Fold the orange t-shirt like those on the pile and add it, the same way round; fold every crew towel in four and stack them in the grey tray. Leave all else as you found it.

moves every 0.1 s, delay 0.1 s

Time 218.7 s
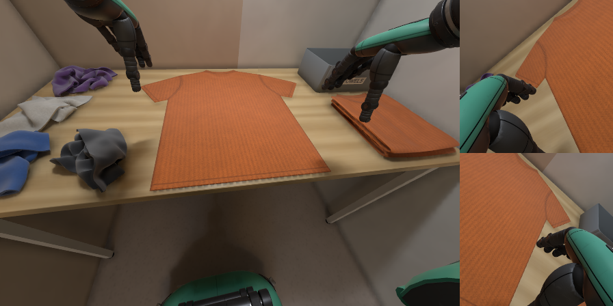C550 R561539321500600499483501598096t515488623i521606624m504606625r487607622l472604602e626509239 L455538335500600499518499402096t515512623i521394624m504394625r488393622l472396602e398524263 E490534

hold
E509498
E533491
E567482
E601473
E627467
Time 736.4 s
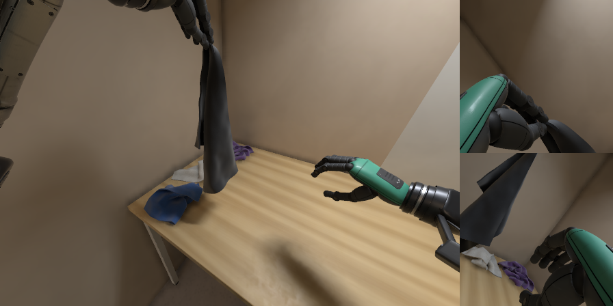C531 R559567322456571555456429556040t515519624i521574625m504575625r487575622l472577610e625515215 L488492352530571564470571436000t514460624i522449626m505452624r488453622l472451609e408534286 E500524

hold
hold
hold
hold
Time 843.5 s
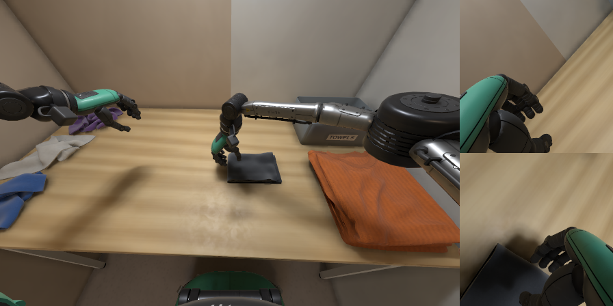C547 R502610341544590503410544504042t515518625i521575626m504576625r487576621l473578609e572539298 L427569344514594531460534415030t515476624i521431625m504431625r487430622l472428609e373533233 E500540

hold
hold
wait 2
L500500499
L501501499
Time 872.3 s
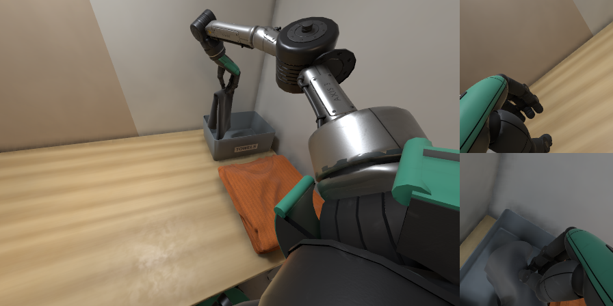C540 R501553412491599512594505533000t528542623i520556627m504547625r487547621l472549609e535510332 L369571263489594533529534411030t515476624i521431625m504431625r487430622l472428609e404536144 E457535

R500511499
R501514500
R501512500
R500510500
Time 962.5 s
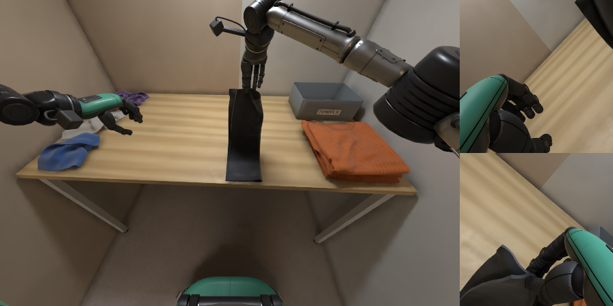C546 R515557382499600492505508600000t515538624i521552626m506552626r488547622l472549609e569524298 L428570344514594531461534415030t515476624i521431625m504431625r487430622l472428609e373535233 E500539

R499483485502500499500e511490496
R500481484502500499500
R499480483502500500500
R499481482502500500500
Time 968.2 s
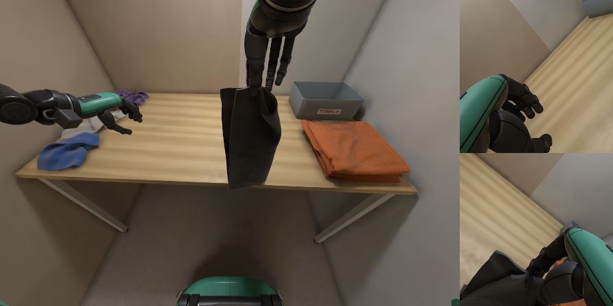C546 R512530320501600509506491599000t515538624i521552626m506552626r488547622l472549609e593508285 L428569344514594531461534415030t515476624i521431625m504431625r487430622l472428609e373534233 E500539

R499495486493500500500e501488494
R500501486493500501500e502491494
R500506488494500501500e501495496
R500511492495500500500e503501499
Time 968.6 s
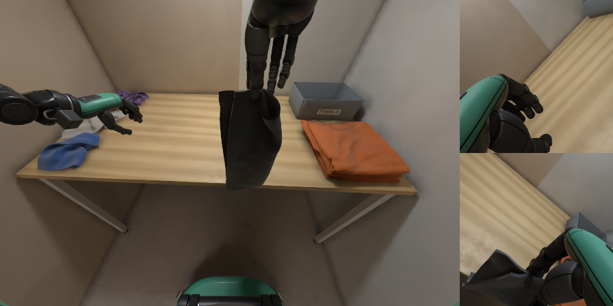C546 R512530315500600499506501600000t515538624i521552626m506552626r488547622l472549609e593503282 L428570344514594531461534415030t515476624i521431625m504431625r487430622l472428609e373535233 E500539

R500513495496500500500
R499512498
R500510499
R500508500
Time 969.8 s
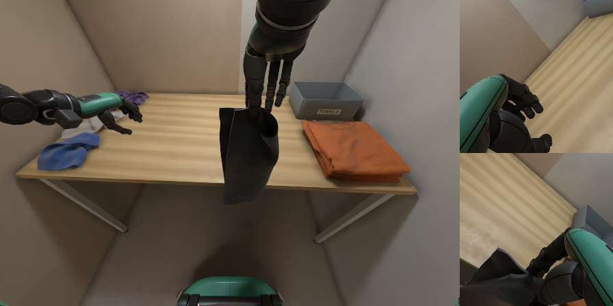C546 R512537313500600495506505600000t515538624i521552626m506552625r488547622l472549609e594505282 L428570344514594531461534415030t515476624i521431625m504431625r487430622l472428609e373534233 E500539

hold
hold
hold
hold
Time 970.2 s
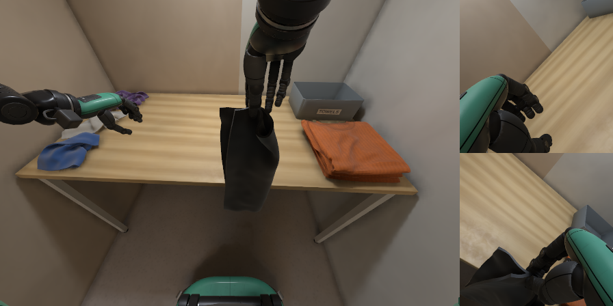C546 R512537313500600495506505600000t515538624i521552626m506552625r488547622l472549609e594505282 L428570344514594531461534415030t515476624i521431625m504431625r487430622l472428609e373534233 E500539

hold
hold
hold
hold
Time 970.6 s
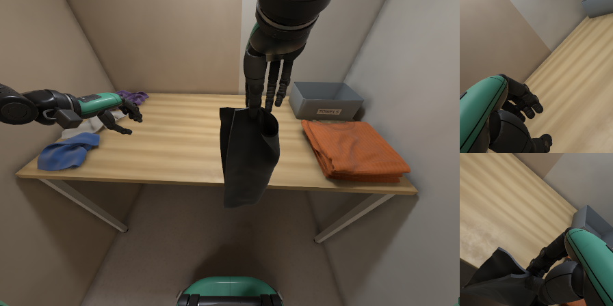C546 R512537313500600495506505600000t515538624i521552626m506552625r488547622l472549609e594505282 L428570344514594531461534415030t515476624i521431625m504431625r487430622l472428609e373534233 E500539

hold
hold
hold
hold
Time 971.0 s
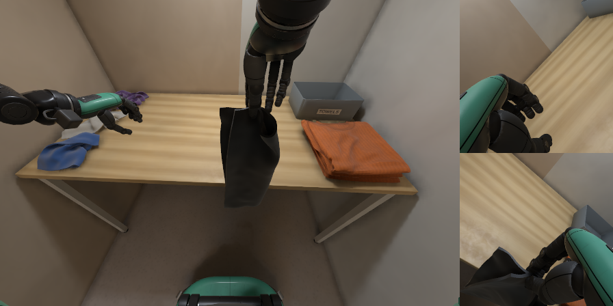C546 R512537313500600495506505600000t515538624i521552626m506552625r488547622l472549609e594505282 L428570344514594531461534415030t515476624i521431625m504431625r487430622l472428609e373534233 E500539

hold
hold
hold
hold
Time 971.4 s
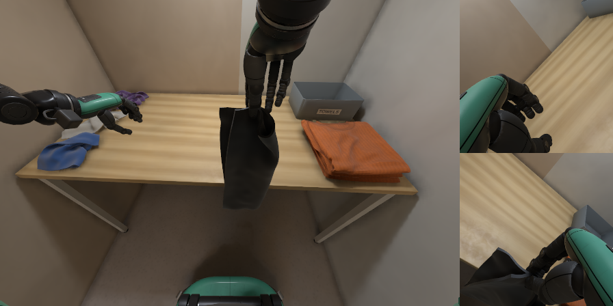C546 R512537313500600495506505600000t515538624i521552626m506552625r488547622l472549609e594505282 L428570344514594531461534415030t515476624i521431625m504431625r487430622l472428609e373534233 E500539

hold
hold
hold
hold
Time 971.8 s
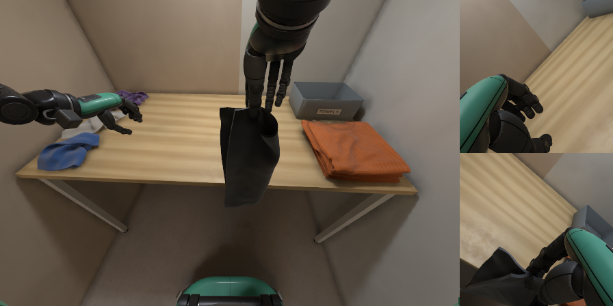C546 R512537313500600495506505600000t515538624i521552626m506552625r488547622l472549609e594505282 L428570344514594531461534415030t515476624i521431625m504431625r487430622l472428609e373534233 E500539

hold
hold
hold
hold
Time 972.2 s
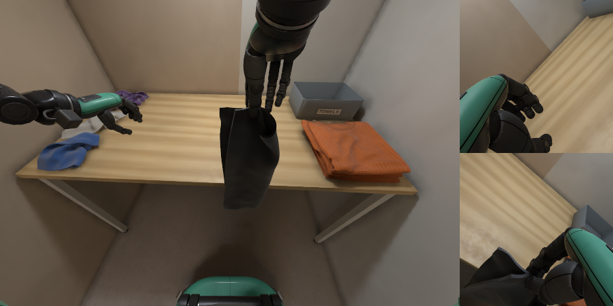C546 R512537313500600495506505600000t515538624i521552626m506552625r488547622l472549609e594505282 L428570344514594531461534415030t515476624i521431625m504431625r487430622l472428609e373534233 E500539

hold
hold
hold
hold
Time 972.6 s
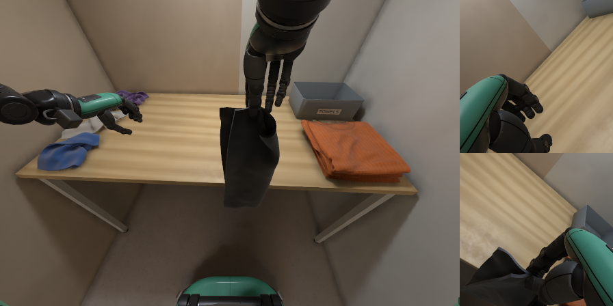C546 R512537313500600495506505600000t515538624i521552626m506552625r488547622l472549609e594505282 L428570344514594531461534415030t515476624i521431625m504431625r487430622l472428609e373534233 E500539

hold
hold
hold
hold
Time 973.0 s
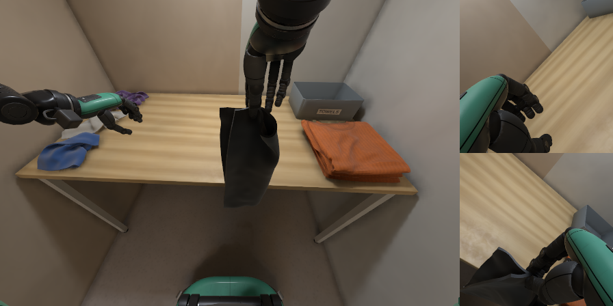C546 R512537313500600495506505600000t515538624i521552626m506552625r488547622l472549609e594505282 L428570344514594531461534415030t515476624i521431625m504431625r487430622l472428609e373534233 E500539

hold
hold
hold
hold
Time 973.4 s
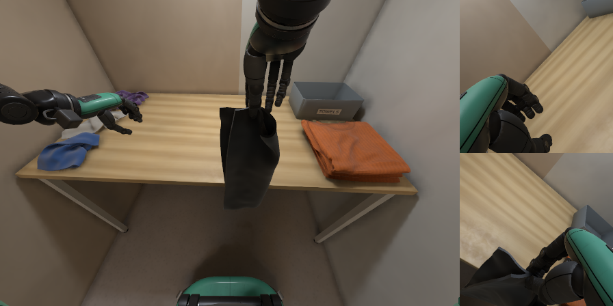C546 R512537313500600495506505600000t515538624i521552626m506552625r488547622l472549609e594505282 L428570344514594531461534415030t515476624i521431625m504431625r487430622l472428609e373534233 E500539

hold
hold
hold
hold
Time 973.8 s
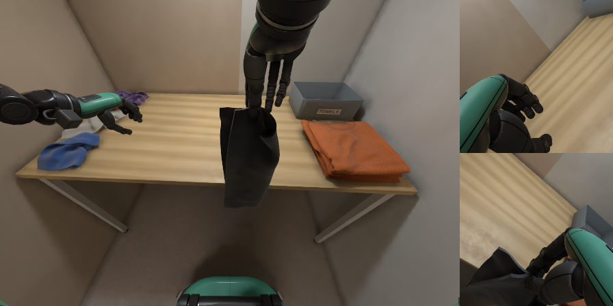C546 R512537313500600495506505600000t515538624i521552626m506552625r488547622l472549609e594505282 L428570344514594531461534415030t515476624i521431625m504431625r487430622l472428609e373534233 E500539

hold
hold
hold
hold
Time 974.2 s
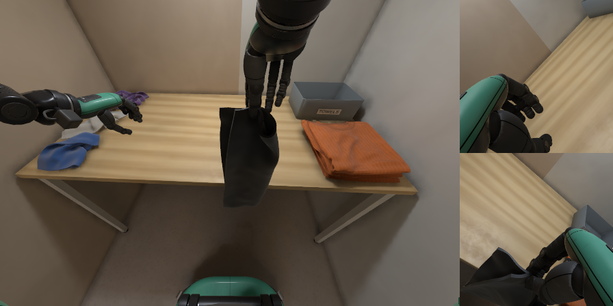C546 R512537313500600495506505600000t515538624i521552626m506552625r488547622l472549609e594505282 L428570344514594531461534415030t515476624i521431625m504431625r487430622l472428609e373534233 E500539

hold
hold
hold
hold
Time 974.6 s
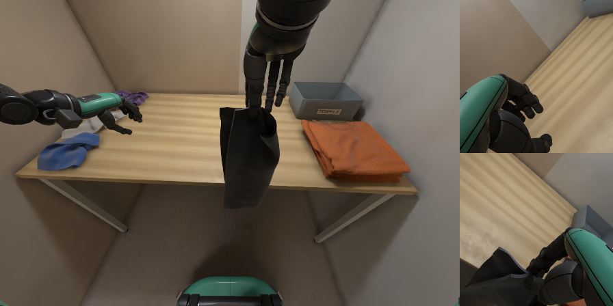C546 R512537313500600495506505600000t515538624i521552626m506552625r488547622l472549609e594505282 L428570344514594531461534415030t515476624i521431625m504431625r487430622l472428609e373534233 E500539

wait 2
R500500501
R501500503
R501500505
R501501506501500500500
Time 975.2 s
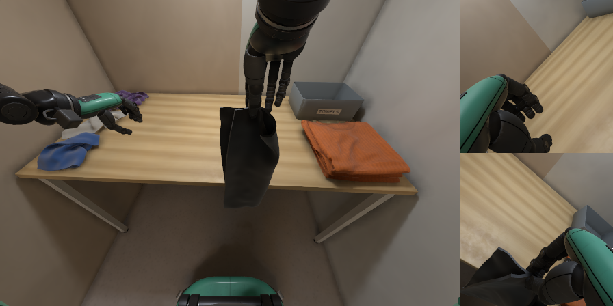C546 R512537313500600495506505600000t515538624i521552626m506552625r488547622l472549609e594505283 L428570344514594531461534415030t515476624i521431625m504431625r487430622l472428609e373534233 E500539

R501501507
R501501508501500500500
R501501510501500500500
R501502512
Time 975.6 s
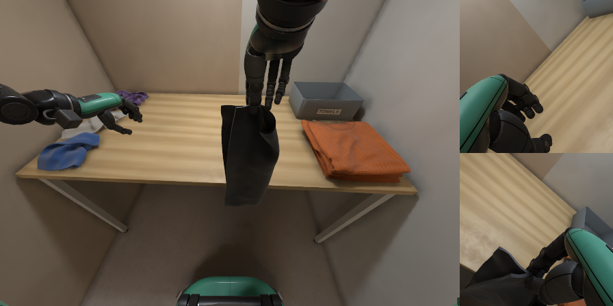C546 R512537316500600496506504600000t515538624i521552626m506552625r488547622l472549609e594506283 L428570344514594531461534415030t515476624i521431625m504431625r487430622l472428609e373534233 E500539

R502502513502500500500
R502502515
R502502516502500500500
R501503517502500500500
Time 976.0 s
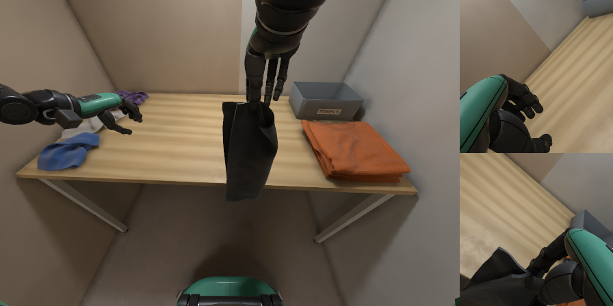C546 R513538321500600498505502600000t515538624i521552626m506552626r488547622l472549609e594507283 L428570344514594531461534415030t515476624i521431625m504431625r487430622l472428609e373534233 E500539

R501503518
R502502518501500500500e498500501
R501502518
R501502518
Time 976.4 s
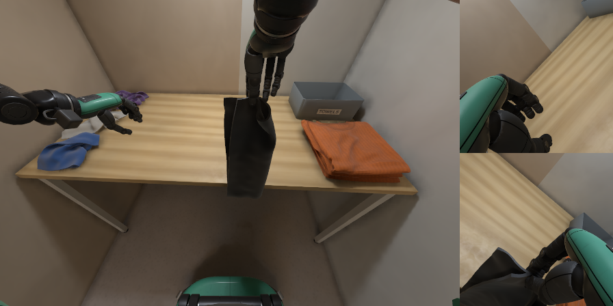C546 R513539329500600499505501600000t515538624i521552626m506552625r488547622l472549609e594508284 L428570344514594531461534415030t515476624i521431625m504431625r487430622l472428609e373534233 E500539

R501502518
R501502518
R501503517
R501504518
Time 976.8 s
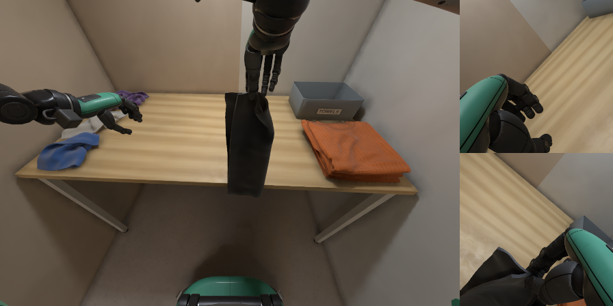C546 R513540337500600500505500600000t515538624i521552626m506552625r488547622l472549609e592509286 L428569344514594531461534415030t515476624i521431625m504431625r487430622l472428609e373534233 E500539

R501505518499500500500
R501506517
R501507517499500500500
R501508517499500501500
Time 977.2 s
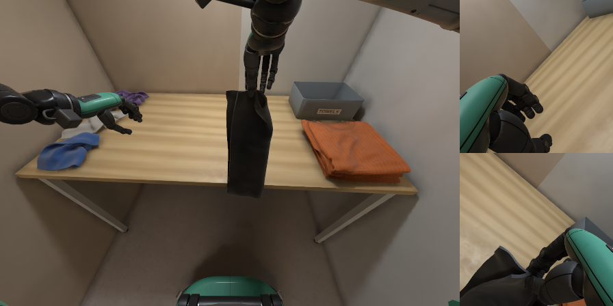C546 R514543344500600498505502600000t515538624i521552626m506552625r488547622l472549609e590511287 L428569344514594531461534415030t515476624i521431625m504431625r487430622l472428609e373534233 E500539

R501508517498500500500e495501503
R501508516
R501508516499500500500
R501509516499500501500
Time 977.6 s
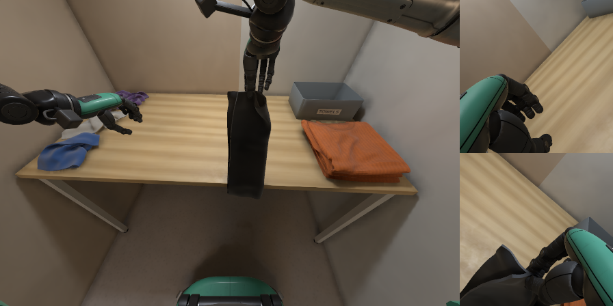C546 R514546351500600496505504600000t515538624i521552626m506552625r488547622l472549609e588512289 L428570344514594531461534415030t515476624i521431625m504431625r487430622l472428609e373534233 E500539

R501509516498500501500
R501510515
R501510515499500500500
R501511514499500500500
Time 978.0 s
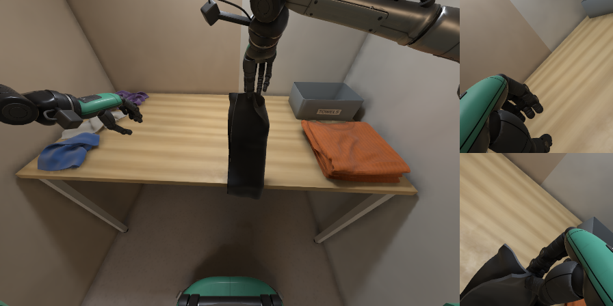C546 R514550357499600493505507600000t515538624i521552626m506552625r488547622l472549609e585515291 L428570344514594531461534415030t515476624i521431625m504431625r487430622l472428609e373535233 E500539

R501511514
R501512514499500500500
R501511513
R501511511
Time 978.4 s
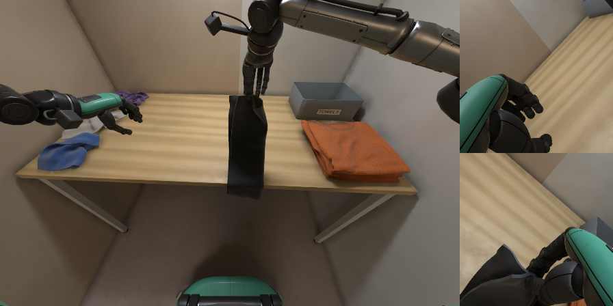C546 R515554363500600492505508600000t515538624i521552626m506552625r488547622l472549609e583517293 L428570344514594531461534415030t515476624i521431625m504431625r487430622l472428609e373535233 E500539

R501510510500500500500
R501509509499500500500
R500507508
R500507507
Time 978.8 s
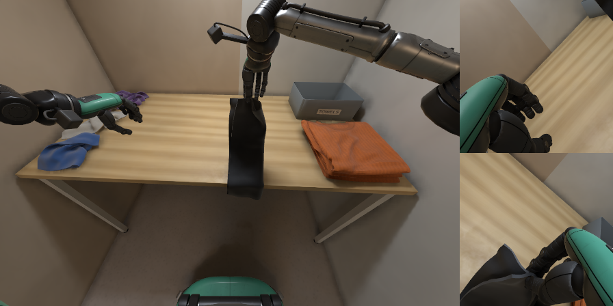C546 R515559368500600490505510599000t515538624i521552626m506552625r488547622l472549609e581520294 L428570344514594531461534415030t515476624i521431625m504431625r487430622l472428609e373535233 E500539

R500506506
R501504505
R500503503
R500502502
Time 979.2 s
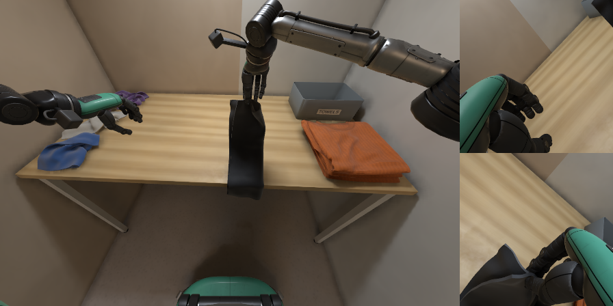C546 R515562370500600490505510599000t515538624i521552626m506552625r488547622l472549609e579521295 L428570344514594531461534415030t515476624i521431625m504431625r487430622l472428609e373535233 E500539

R500501501499500500500
hold
hold
hold
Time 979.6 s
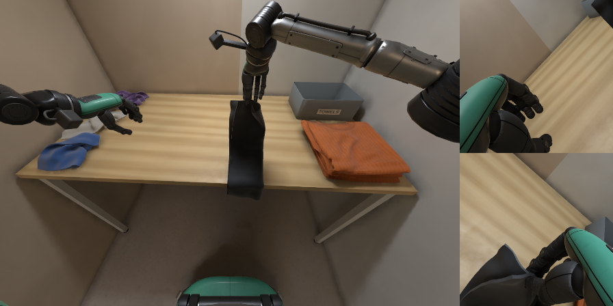C546 R515563371500599489505511599000t515538624i521552626m506552625r488547622l472549609e578521295 L428570344514594531461534415030t515476624i521431625m504431625r487430622l472428609e373535233 E500539

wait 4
R500500501
R500500503
R501500505
R501499506
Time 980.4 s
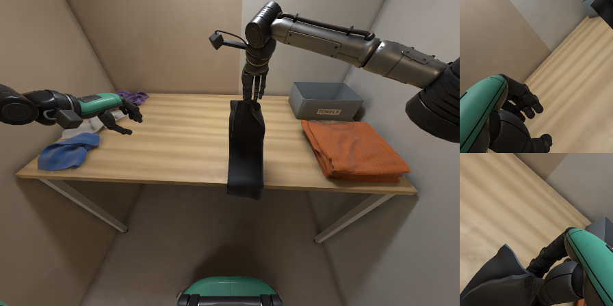C546 R515563372500599489505511599000t515538624i521552626m506552625r488547622l472549609e578522296 L428570344514594531461534415030t515476624i521431625m504431625r487430622l472428609e373535233 E500539

R501499506
R501500506
R501500505
R500500504e497496500
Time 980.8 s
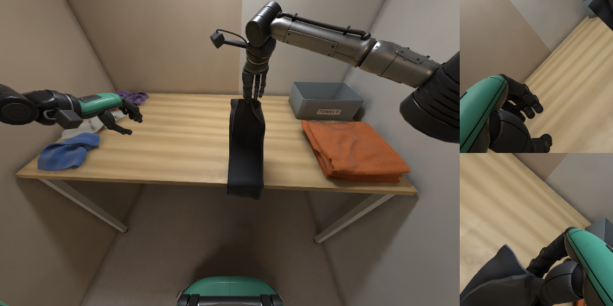C546 R516563374500599489505511599000t515538624i521552626m506552625r488547622l472549609e576522296 L428570344514594531461534415030t515476624i521431625m504431625r487430622l472428609e373535233 E500539

Re498496500
hold
R500499500
hold
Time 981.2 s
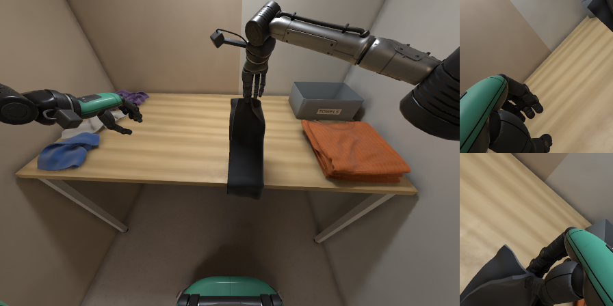C546 R515563375500599489505511599000t515538624i521552626m506552625r488547622l472549609e576521296 L428570344514594531461534415030t515476624i521431625m504431625r487430622l472428609e373534233 E500539

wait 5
R500500500
R500502501
R500504502
R501506503501500500500
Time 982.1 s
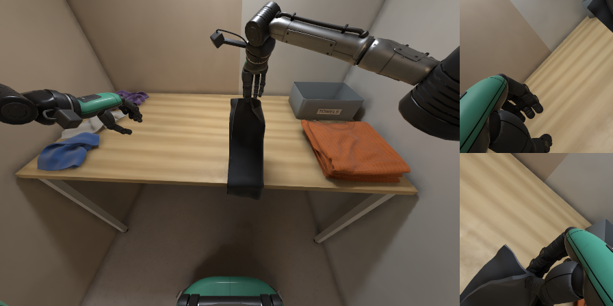C546 R515563376500599489505511599000t515538624i521552626m506552625r488547622l472549609e575521296 L428569344514594531461534415030t515476624i521431625m504431625r487430622l472428609e373534233 E500539

R501507505
R501509507
R500511508501500500500
R500513509
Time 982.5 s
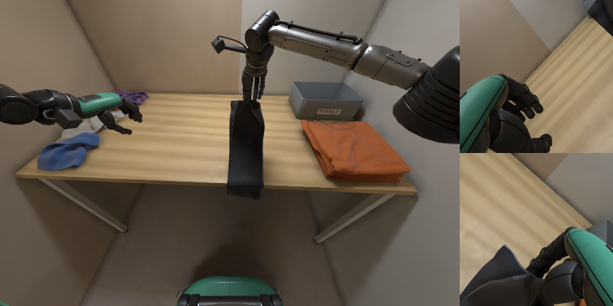C546 R516567378500600490505510599000t515538624i521552626m506552625r488547622l472549609e575523297 L428569344514594531461534415030t515476624i521431625m504431625r487430622l472428609e373534233 E500539

R501512509502500500500
R501512509
R501512509
R501512509502500500500
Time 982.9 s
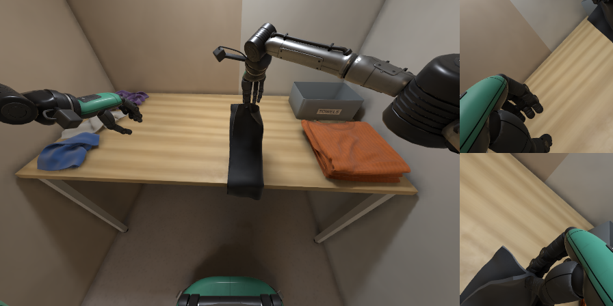C546 R516572382500600492505508600000t515538624i521552626m506552625r488547622l472549609e573525297 L428569344514594531461534415030t515476624i521431625m504431625r487430622l472428609e373534233 E500539

R501511510
R500512510502500500500
R500511510503500500500
R501511510
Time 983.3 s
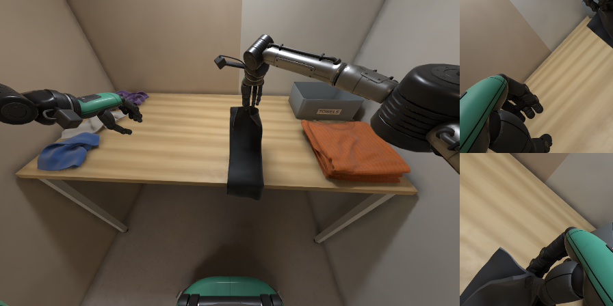C546 R516577386500600494505506600000t515538624i521552626m506552625r488547622l472549609e570528298 L428569344514594531461534415030t515476624i521431625m504431625r487430622l472428609e373534233 E500539

R501510511503501500500
R501509511
R501508511502500500500
R500506511502500500500
